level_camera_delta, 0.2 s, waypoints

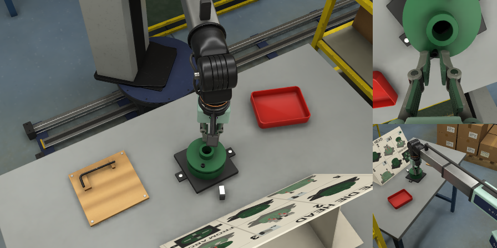R 66 867 559, 0 100 0, -100 0 3, 14. Base. Camera 944, 1 83 56, 100 -1 0

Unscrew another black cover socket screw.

R505500498501582500500 B500500500
